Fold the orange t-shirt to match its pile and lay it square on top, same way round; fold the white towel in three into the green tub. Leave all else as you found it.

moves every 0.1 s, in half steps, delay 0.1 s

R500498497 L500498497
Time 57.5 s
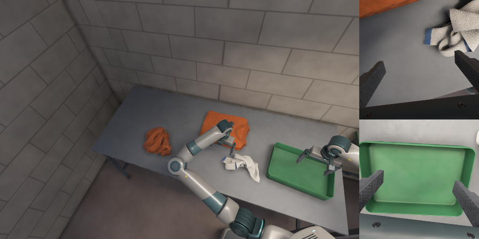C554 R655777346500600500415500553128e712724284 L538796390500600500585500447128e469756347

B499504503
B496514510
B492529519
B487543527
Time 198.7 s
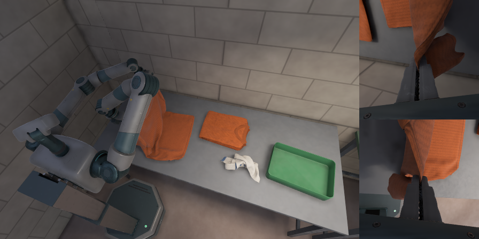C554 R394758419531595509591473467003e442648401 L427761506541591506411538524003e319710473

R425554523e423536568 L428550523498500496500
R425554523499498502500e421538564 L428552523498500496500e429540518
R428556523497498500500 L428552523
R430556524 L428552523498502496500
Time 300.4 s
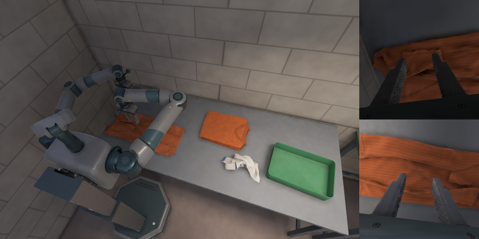C554 R392767437500600500408501539048e475708424 L369782510500600500592500461048e289724482

R497498498
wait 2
B500501500
B498509500
B495522499
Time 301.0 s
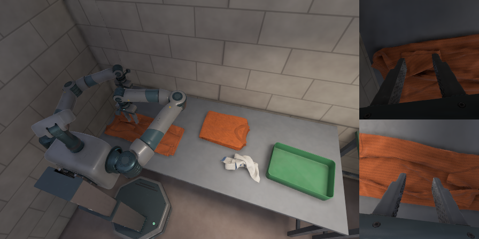C554 R392767437500600499408500539048e474708425 L369782510500600500592500462048e288724482

R494498498501500498500 B492538498
B490550498
B488557499
B488556499
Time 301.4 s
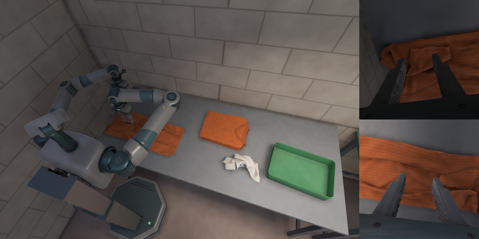C554 R372767439500600500408500539048e455708427 L350782512500600500592500461048e270724484

B489549499
L509498494502500501500 B492537499
B496521500
hold
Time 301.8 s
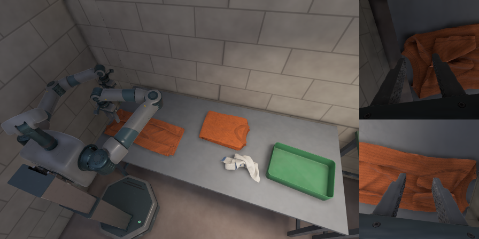C554 R355767441501600500408501539048e439708428 L333782514500600500592500461048e255724487

R510500497
hold
hold
hold
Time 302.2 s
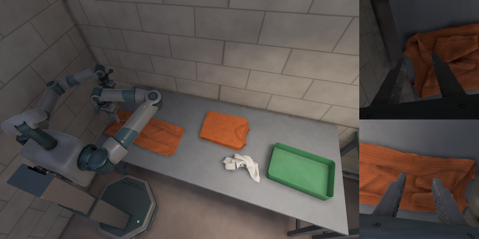C554 R358767441500600500408500539048e439708429 L336782514499600501592501461048e255724487

hold
hold
hold
hold
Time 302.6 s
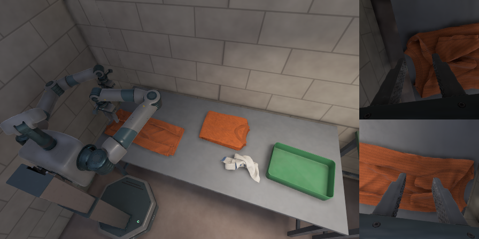C554 R356767441501600500408501539048e439708429 L334782514500600501592500461048e254724487

hold
hold
hold
R489504502 L498500499500500500503
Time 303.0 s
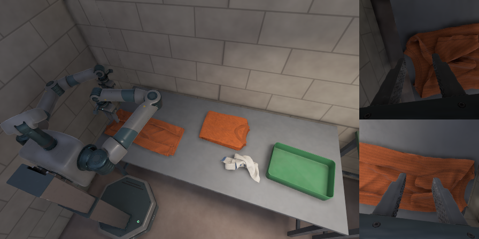C554 R356767441501600500408501539048e439708429 L334782514500600501592501461048e254724487

R480510508 L498504499
R462522515 L497510500
R445532523 L494516501
R429546528 L492522501
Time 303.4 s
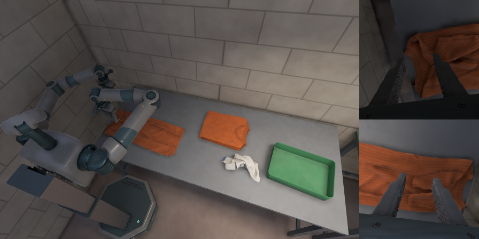C554 R351771444501600500408501539048e435710432 L334784515500600500592501461051e254725487

R418556533 L490528503500500500504
R414564535 L490536503
R414568535 L492542504
R417572535 L493546503
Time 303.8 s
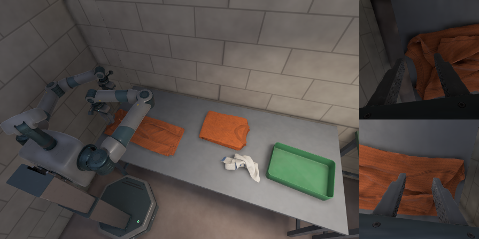C554 R340779449501600499408501539048e423716438 L333789515500600500592500461055e253728486

R421574532 L493548503500500500504
R425576530 L494552501
R429578528502498501500 L494556501
R433582526 L494558501
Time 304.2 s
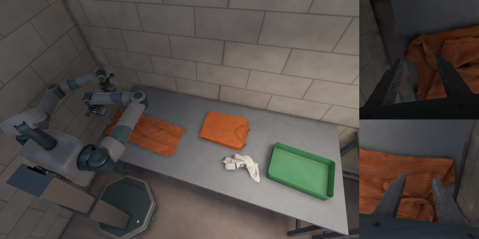C554 R328791454501600499408501539048e411724442 L332797516500600500592500461059e252732486

R437584524 L497560500501498498503
R441586522 L497562500
R445586520502500501497 L498564499
R449586518 L498566499500500500500e506530495
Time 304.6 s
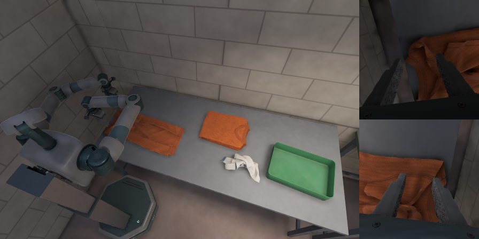C554 R317806459501600499408501539045e401732444 L331807517500600500592500462062e252737485

R451588517 L500568497
R455592515 L501572498
R460596511 L501576498500500500503
R466592510 L501576498
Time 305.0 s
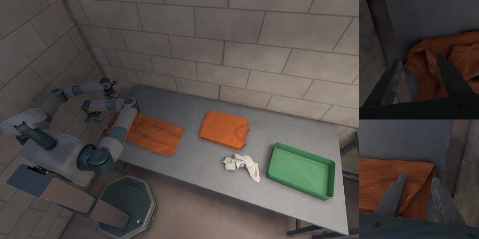C554 R310820461501600499408501539045e393740444 L331819517500600500592500462065e253742484

R473584508 L501572496
R481568506 L501560496
R486552502 L501546496
R493532500 L501526498
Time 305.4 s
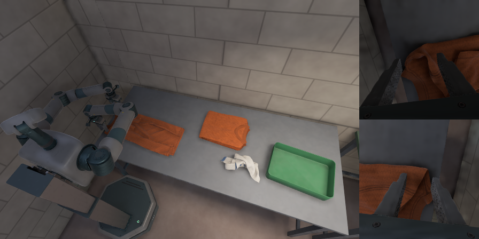C554 R307831462501600499408501539045e388747443 L331828517500600500592500462065e254748482

R497516498502500501500
hold
hold
hold
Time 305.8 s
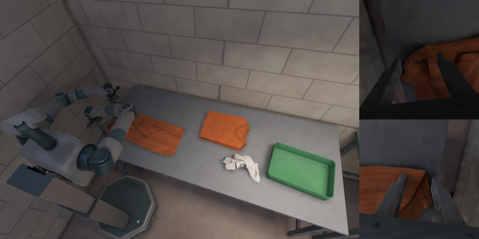C554 R307832462500600500408500539045e387748442 L331829517500600500592500462065e254749482

hold
hold
R503496500
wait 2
R502504501 L501508498
R498510503 L500518497
R495514507 L498528496
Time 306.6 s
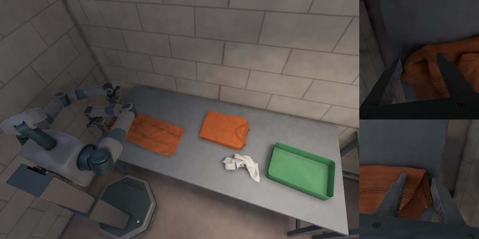C554 R307832463500600500408500539045e387749442 L331830517500600500592500462065e254749482

R494516508 L496530495
L496524495
L498514496
hold
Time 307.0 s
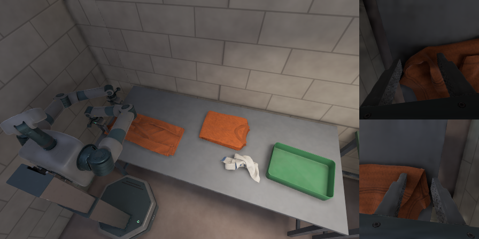C554 R306834464500600500408500539045e386750442 L330834517500600500592500462065e254751481

hold
hold
L498498499502500501497
L496498499502500501492
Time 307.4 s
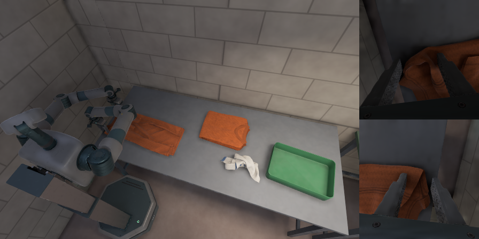C554 R306835464500600500408500539045e386750442 L330835517500600500592500462062e254751481

R501498498 L493498500502500501493
L492500501500500500492
L489500502
L489500502500500500494
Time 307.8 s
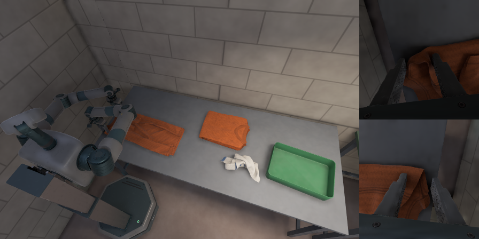C554 R306835464500600500408500539045e386750442 L329835517500600500592500462049e253751481

L490500500500500500495
L493498500
hold
L498498499
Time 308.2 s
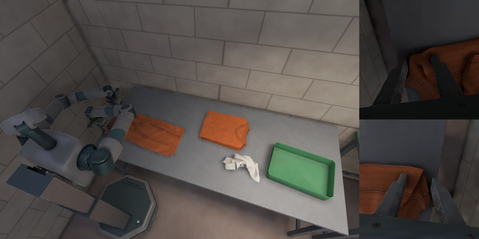C554 R306835464500600500408500539045e386750442 L327835517500600500592500462044e252752481

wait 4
R501500498
R501502498 L501502498
R500504497 L501504498
R500506497 L501506498
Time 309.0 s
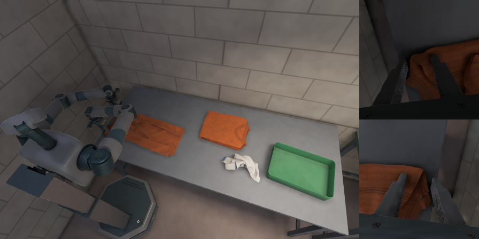C554 R306835464500600500408500539045e386750442 L327836518500600500592500462044e252752481

R500506497 L502506497
R501506498 L501506496
R501506498 L501508496
R502506497 L500508497
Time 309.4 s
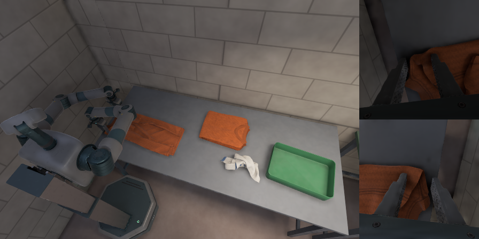C554 R306836464500600500408500539045e386751442 L327837518500600500592500462044e252752481

R502506497 L501508498
R502506497 L500508497
R501506498502498501493 L502506497502500501494
R504504498
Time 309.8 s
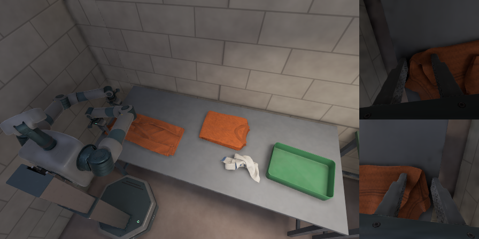C554 R306837464500600500408500538041e386751441 L327837518500600500592500462044e252753480

R505502496500500503491 L503504495502500501492
R505502496 L503504495500500503492
R505502496500500500492 L503504495
R508504496500500500500 L503506495500500503494
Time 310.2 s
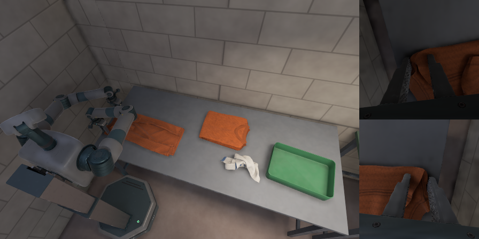C554 R307837464500600500408500538025e387751441 L328837517500600500592500461025e253753480

R508504496500500500494 L503504495
R508502496 L503504495500500500494
R508502496500500500494 L506504495
R508504496 L505504496500500500493
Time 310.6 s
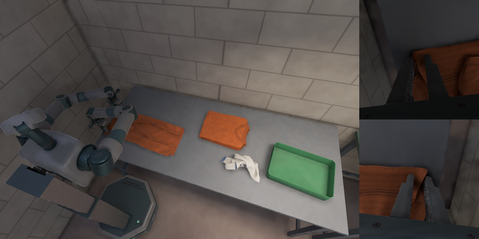C554 R307837464500600500408500538014e387751441 L329837517500600500592500461015e254753481

R509504494500500500494 L506506495
R512504494 L507506493502500501494
R513504495500500500497 L510504492
L509504491500500500496
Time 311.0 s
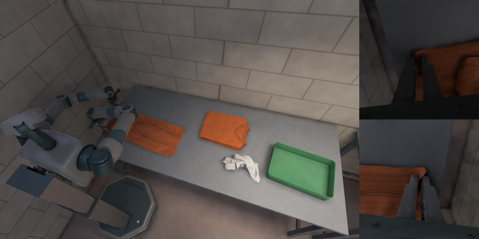C554 R308837463500600500408500538004e388751441 L330837517500600501592500461010e254753481

R510504497500500500497
L503506495499500502497
hold
R504504498 L501504496
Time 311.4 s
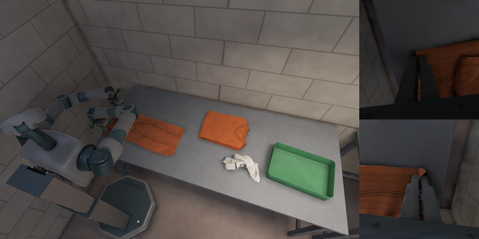C554 R309837463499600500407499538003e389751441 L330837516500600501592500461005e255753481

hold
L501504496500500500497
hold
hold
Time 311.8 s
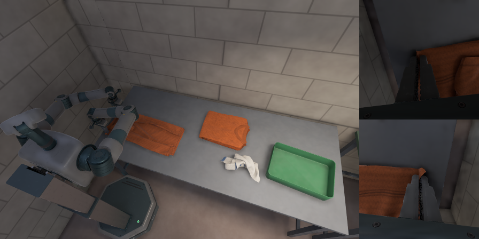C554 R309837463499600500407499538003e389751441 L330837516500600501592501461005e255753481

R504502498
R504498498 L501500496
R504494498 L501496496
R504490498 L501492496
R504488498 L501490496
L501490496
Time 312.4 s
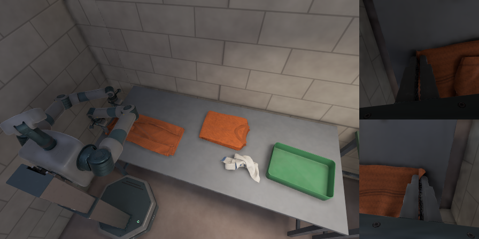C554 R309836463500600500408500538003e390751441 L330836516500600501592500461004e255753481

hold
R500496497
hold
L501498498
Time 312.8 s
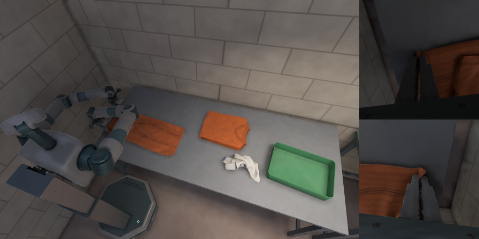C554 R309836463500600500408500538003e390750441 L330836516500600501592500461004e254752481

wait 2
R503490495 L505490496
R506480495 L506480495
R513462492 L513462492
R520446489 L519444491
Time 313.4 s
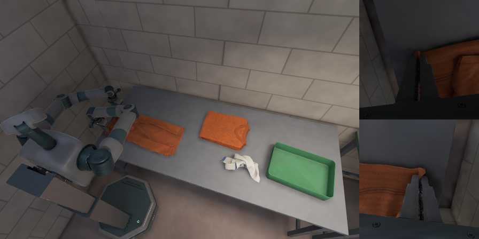C554 R310833462500600500408500538003e391749442 L331833516500600501592501461004e255752481

R528428488 L526426487
R535416485 L533414484
R537408482 L538408480498498499500
R541406480 L542406478e528456515
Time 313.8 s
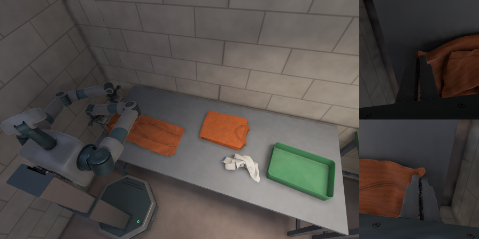C554 R315821461500600501408499538003e396742443 L336821514500600501592500462004e256747483

R544406479 L545406478
R548408477 L547404479
R550408477 L549406476
R553410474 L552408475
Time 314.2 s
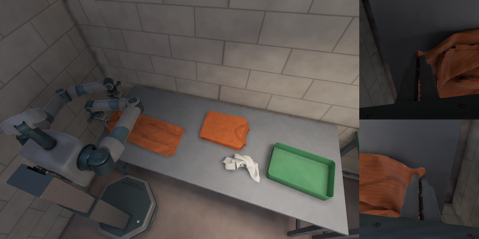C554 R322807458499600501408499538003e404734443 L343807511501600500593500462004e261740485

R556410473 L556410473
R558414473 L558414473
R560416471 L561416472
R563420469 L562420470
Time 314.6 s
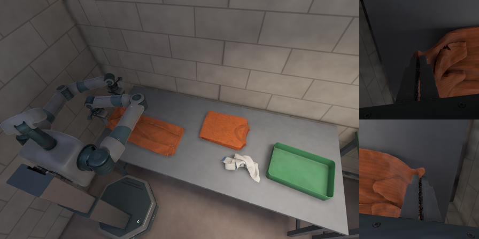C554 R329795455500600501408499538003e413725442 L351795508500600500593500462004e268734486

R566424468 L565424470
R569428468 L569426468e570454501
R573430466 L572430467
R574434464 L576432465
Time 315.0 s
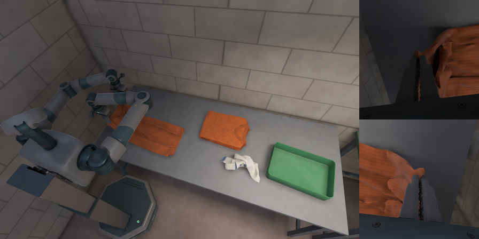C554 R341783450499600501408499538003e423718438 L362783503500600500593500462004e278727487

R573440466 L573440466
R566448468 L566446468
R554460475 L553458474
R541470480 L541470480
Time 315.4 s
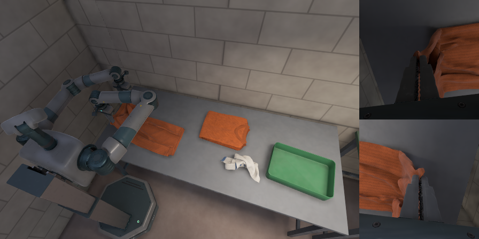C554 R350776446499600501408499538003e433713433 L371776499500600500593500462004e288722486

R525480486 L526480487
hold
hold
hold
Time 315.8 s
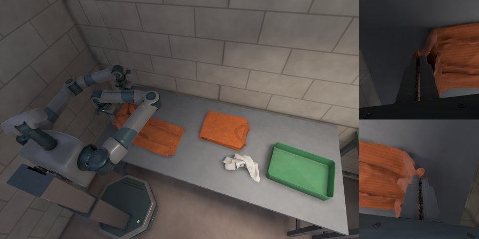C554 R353774444500600500408500538003e436711431 L375774497500600500593500462004e291721485

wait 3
R498500499 L497500498
hold
R497500498
hold
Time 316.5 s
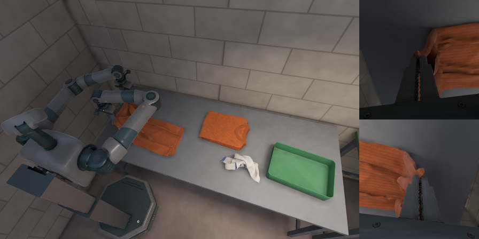C554 R353774444500600500408500538003e436711431 L374774497500600500593500462004e291721485

hold
hold
hold
B500494500
B500482500
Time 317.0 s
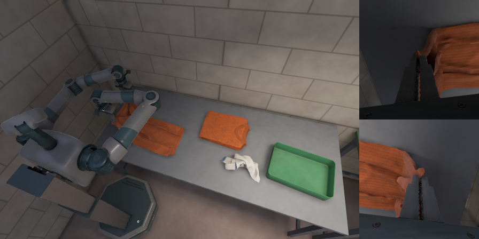C554 R354774444500600500408500538003e437712431 L375774497501600500593499462004e292721485

B499466500
B499453500
B499443500
B499437500
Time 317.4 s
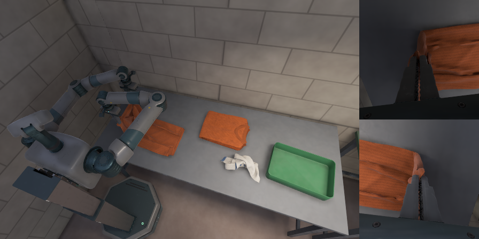C554 R369774438500600500408500538003e453712424 L391774491500600500593500462004e308721479

B498435500
L494498501500500500500 B498437501
B499443501
B499451500
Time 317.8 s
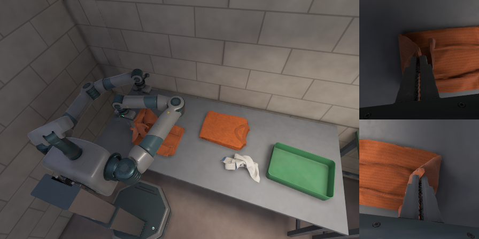C554 R396774427499600500407499538003e477712416 L417774481500600500593500462004e332721469

B499463499
B500477500
hold
hold
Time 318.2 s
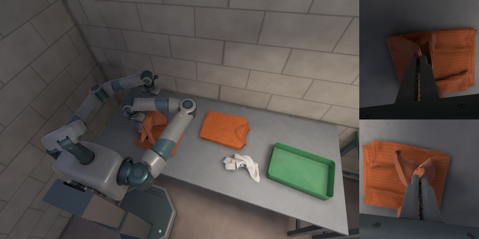C554 R404774425499600500407499538003e487712412 L426774478500600500593500462004e342721466

hold
hold
hold
hold
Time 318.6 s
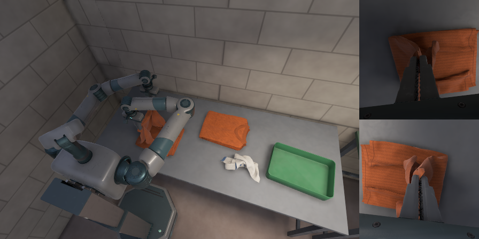C554 R403774425500600500407500538003e486711412 L424774478500600500593500462004e341721466

hold
hold
hold
hold
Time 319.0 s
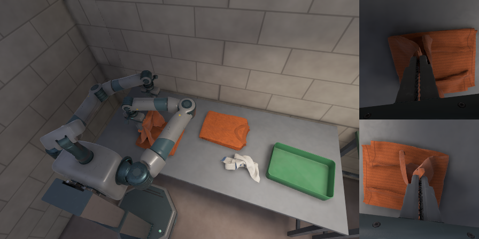C554 R403774425500600500407500538003e487712412 L425774478500600500593500462004e342721466

hold
hold
hold
hold
